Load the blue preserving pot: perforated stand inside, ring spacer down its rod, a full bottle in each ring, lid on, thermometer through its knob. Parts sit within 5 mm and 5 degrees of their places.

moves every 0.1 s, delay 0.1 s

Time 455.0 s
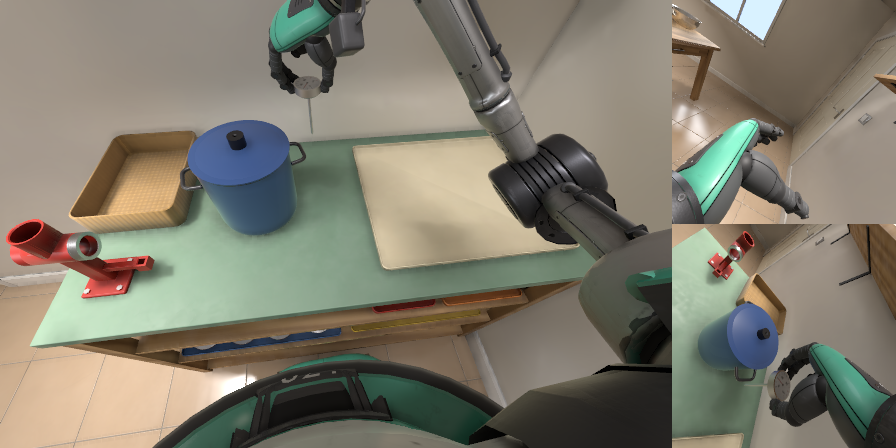C555 R481548352507591541401501515036t515521624i524574625m506570625r490542556l478542551e562556307 L336569262439532573577501564096t515512623i521394624m504394625r487393622l472396602e429588179

R440497507500487501500
R440499506500488501500e463480506
R446501505501489502500e468480504
R455503505501491502500
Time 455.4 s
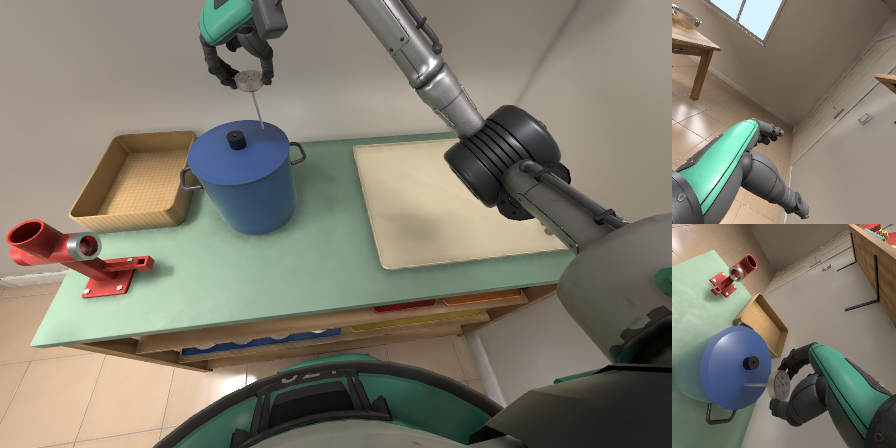C555 R458548355500591542400501498036t515521624i524574625m506570625r490542556l478542551e546548310 L336569262439532573577501564096t515512623i521394624m504394625r487393622l472396602e429588179

R467503504501493501500
R479503503501495501500
R489501501
Rt501519495i499490498m500490497r500501500
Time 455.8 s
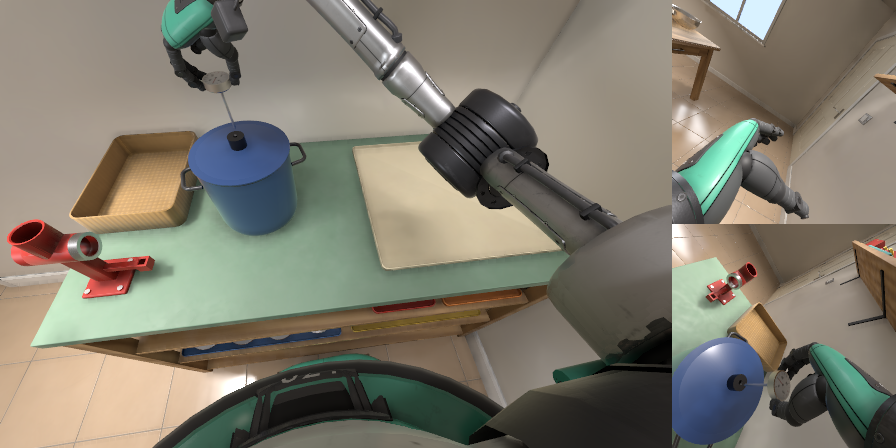C555 R448549356497591542400501491036t515521624i524574625m506570625r490542556l478542551e539546310 L336570262439532573577501564096t515512623i521394624m504394625r487393622l472396602e429588179

Rt501515497i499492499m500492498
hold
hold
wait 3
R500501501499500500500
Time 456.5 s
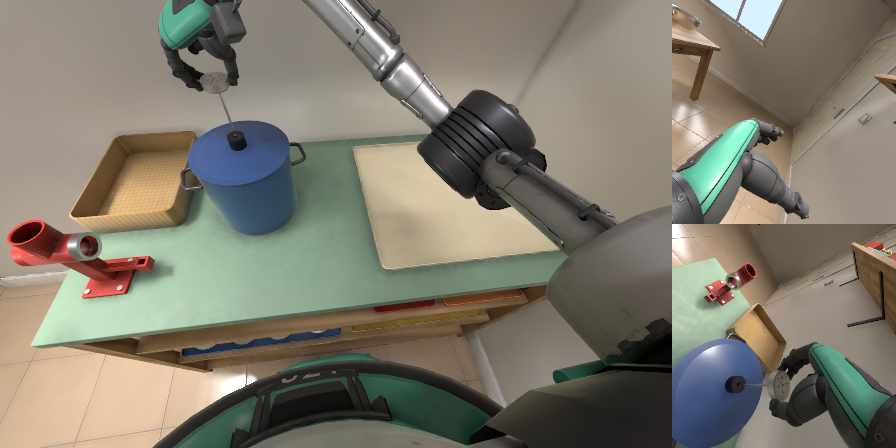C555 R448549356496591542400500491036t515521624i524574625m506571625r490543556l478542551e539546310 L336570262439532573577501564096t515512623i521394624m504394625r487393622l472396602e429588179

R500503502498500500500
R499507503497500500500
R499510503497500500500
R500512502498500500500
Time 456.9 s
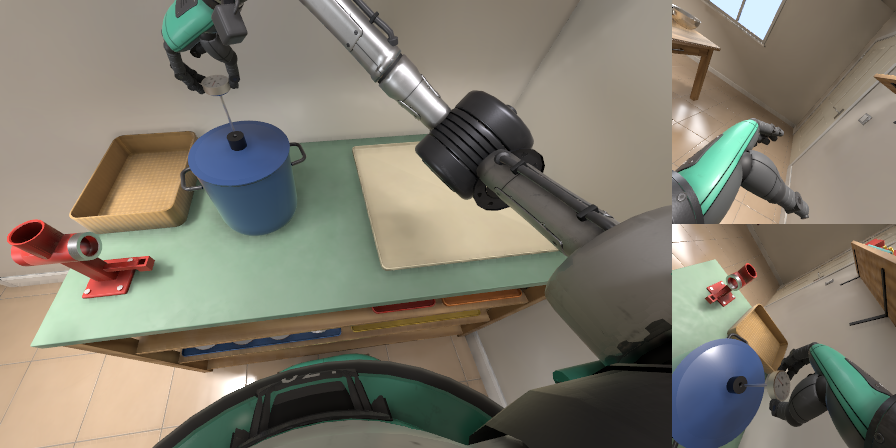C555 R447552357496592539400500491036t515521624i524574625m506571625r490543556l478542551e538546309 L336570262439532573577501564096t515512623i521394624m504394625r487393622l472396602e429588179

R501513501
R501519500
R500526499
R500532499
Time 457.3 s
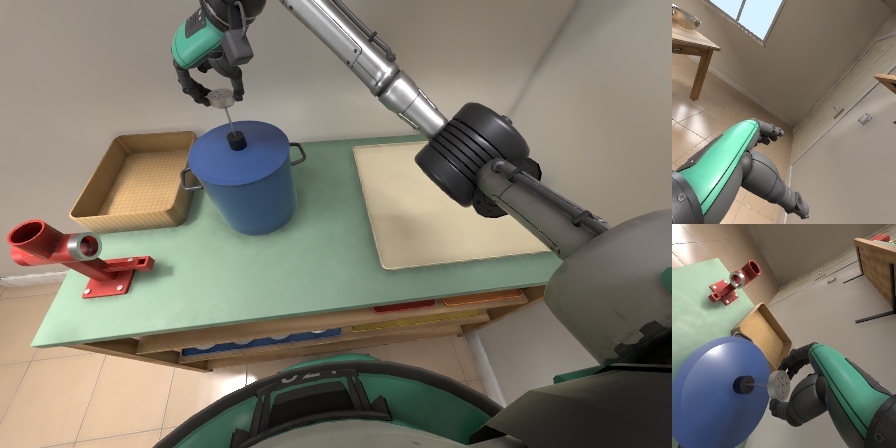C555 R448559357496592538400500491036t515521624i524574625m506571625r490543556l478542551e539551308 L336570262439532573577501564096t515512623i521394624m504394625r487393622l472396602e429588179

R500534500
R501530500
R501524500
R500514500
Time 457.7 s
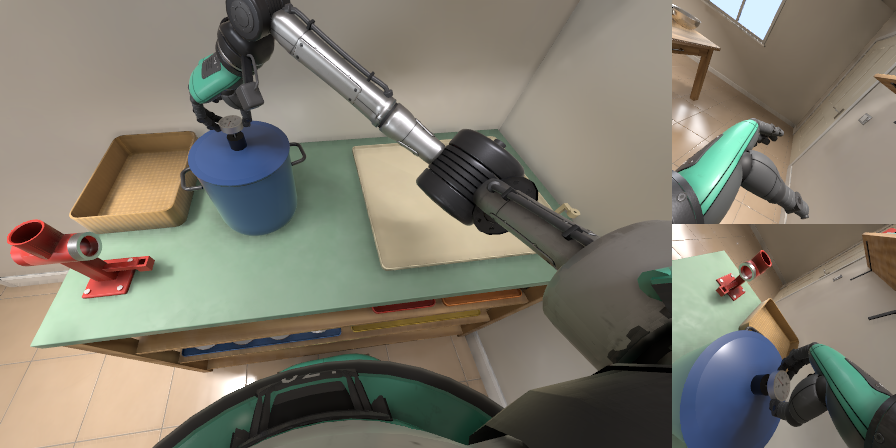C555 R448571357496592538400500491036t515521624i524574625m506571626r490543556l478542551e541557306 L336570262439532573577501564096t515512623i521394624m504394625r487393622l472396602e429588179

R500508500
R500503500
hold
hold
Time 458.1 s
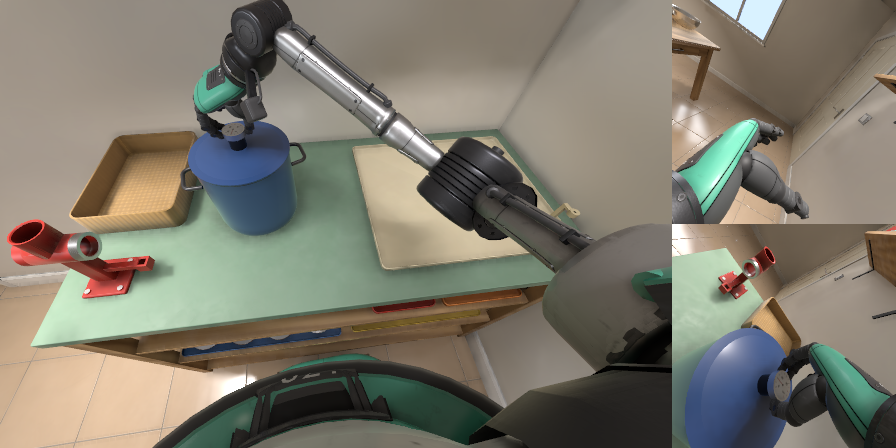C555 R448574357496592538400500491036t515521624i524574625m506571625r490543556l478542551e542558306 L336570262439532573577501564096t515512623i521394624m504394625r487393622l472396602e429588179

R500500500499500500500t501512498i499494499m501494499
Rt500504500i500498500m500498500
Rt500499500i500501500m500501500
Rt500499500
Rt500498500i500502500m500502500
Rt500498500i500503500m500502500
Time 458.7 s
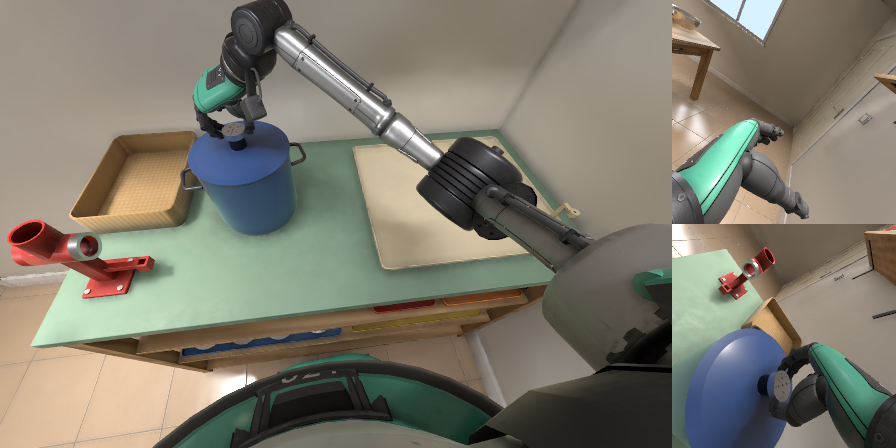C555 R447574357496593538400500491040t515519624i524576625m506572626r490543556l478542551e541558306 L336570262439532573577501564096t515512623i521394624m504394625r487393622l472396602e429588179

Rt500495500i500506500m500507500r500499501l500499501
Rt500493500i500506500m500509500r500500503l500500503
Rt500495500i500503500r500498506l500499503
Ri500501500r500499503l501498506
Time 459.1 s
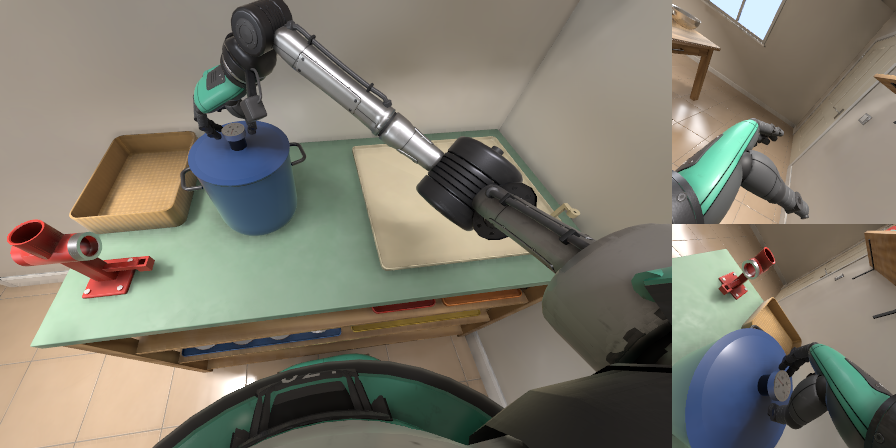C555 R447574357496593538400500491054t514512625i524582625m506581626r490542559l478541554e541558306 L336570262439532573577501564096t515512623i521394624m504394625r487393622l472396602e429588179

Rm500501499r500497504
Rr500498504l500500503
Rl500500502
hold
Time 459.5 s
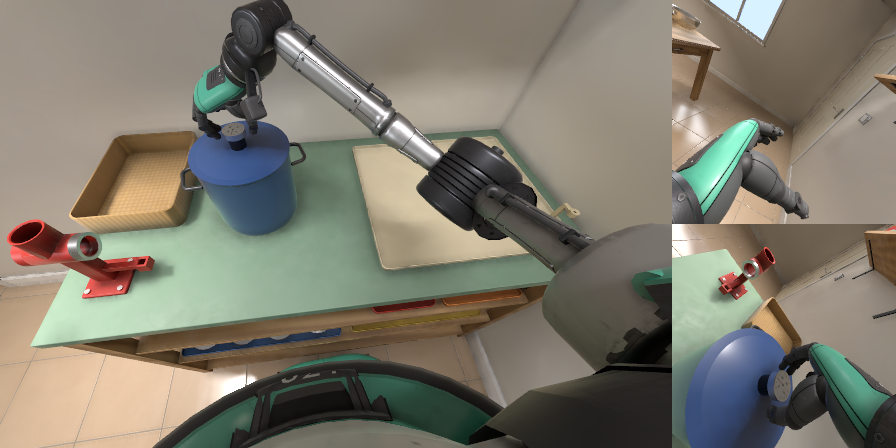C555 R447574357496593538400500491055t515512624i524582625m506582625r490539565l478539559e541558306 L336570262439532573577501564096t515512623i521394624m504394625r487393622l472396602e429588179

Rr500501501
Rr500501501l501500501
Rr500501501
hold
R500498500t500494500i500506500m500506500
R500496500t500491500i500509500m500509500
R501489499
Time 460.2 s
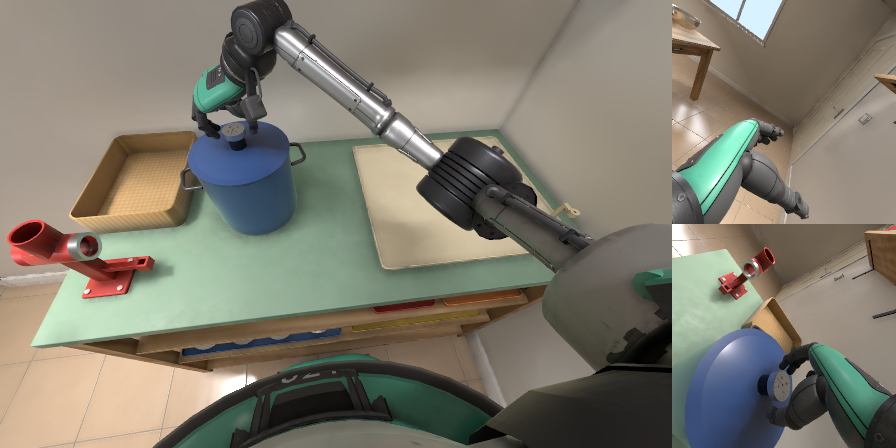C555 R447573357496593538400500491065t514507625i524587625m506587625r490540566l479539560e541558306 L336570262439532573577501564096t515512623i521394624m504394625r487393622l472396602e429588179

R503480497
R507472493
R512468486
R519471479
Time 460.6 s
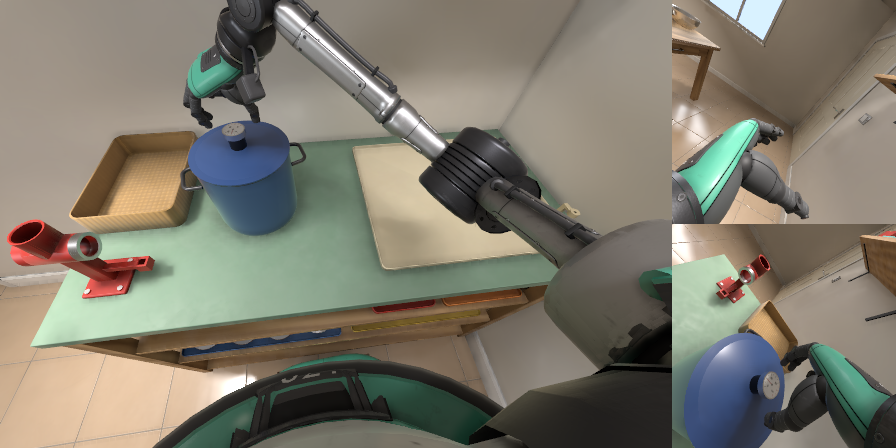C555 R450564354496593538400499491073t514503624i524590625m506591625r490540566l479539560e543555308 L336570262439532573577501564096t515512623i521394624m504394625r487393622l472396602e429588179

R525478472
R529489468
R531498465
R529503467
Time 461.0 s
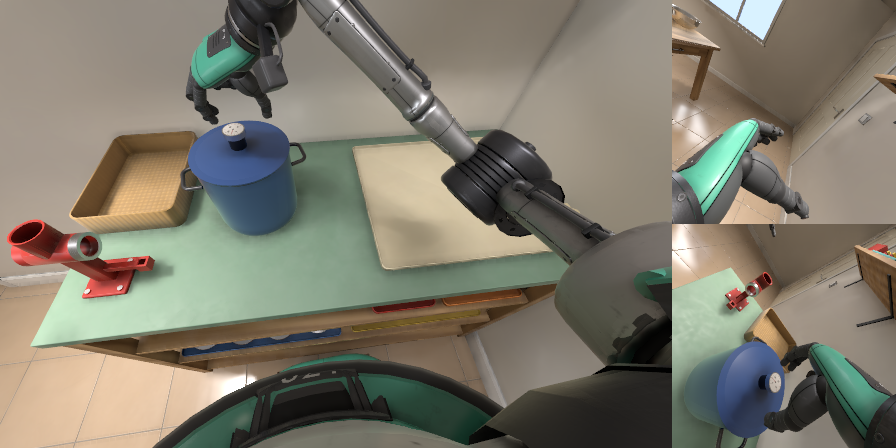C555 R461558342496592538400499491073t514503624i524591625m506591625r490540566l479539560e553558307 L336570262439532573577501564096t515512623i521394624m504394625r487393622l472396602e429588179

R525506472
R518506480
R511505488
R505502494
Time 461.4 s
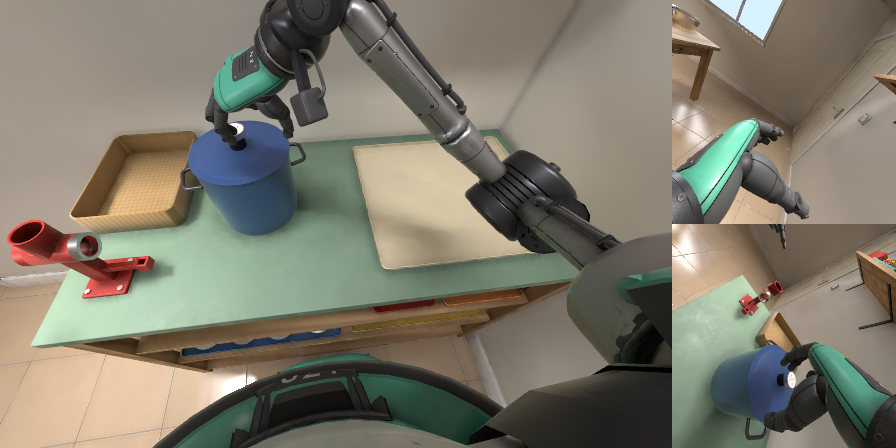C555 R469560333496592538400499491073t514503624i524591625m506591625r490540566l479539560e561562304 L336569262439532573577501564096t515512623i521394624m504394625r487393622l472396602e429588179

hold
hold
hold
hold
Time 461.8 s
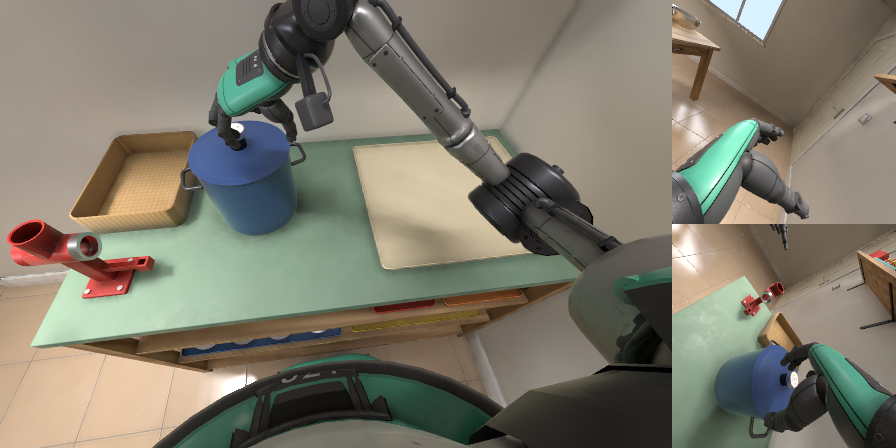C555 R469560333496593538400500491073t514503624i524591625m506591625r490540566l479539560e561563304 L336570262439532573577501564096t515512623i521394624m504394625r487393622l472396602e429588179

hold
hold
hold
hold
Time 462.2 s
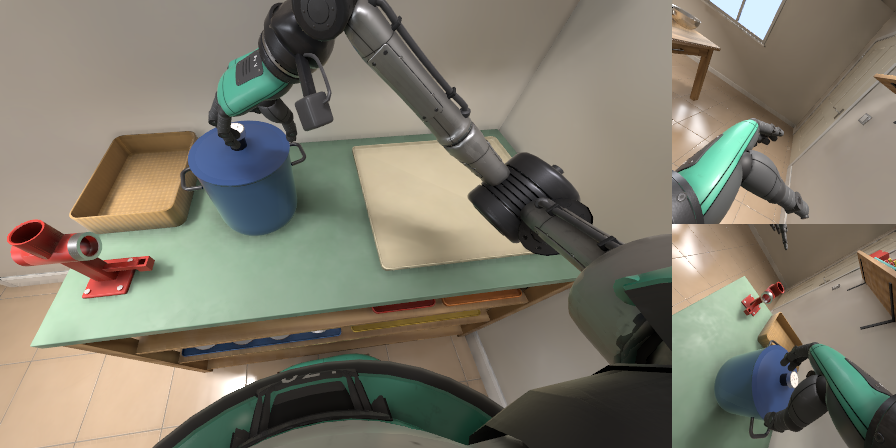C555 R469560333496593538400500491073t514503624i524591625m506591625r490540566l479539560e561563304 L336570262439532573577501564096t515512623i521394624m504394625r487393622l472396602e429588179

hold
hold
hold
hold
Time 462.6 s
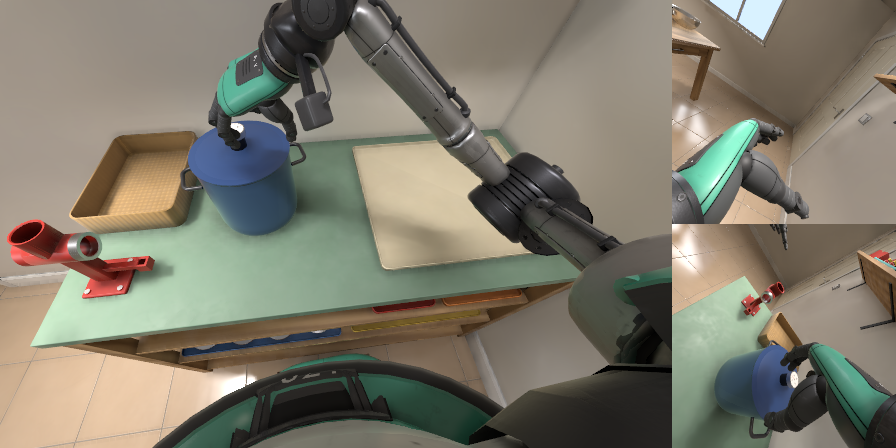C555 R469560333496593538400500491073t514503624i524591625m506591625r490540566l479539560e561563304 L336570262439532573577501564096t515512623i521394624m504394625r487393622l472396602e429588179

done
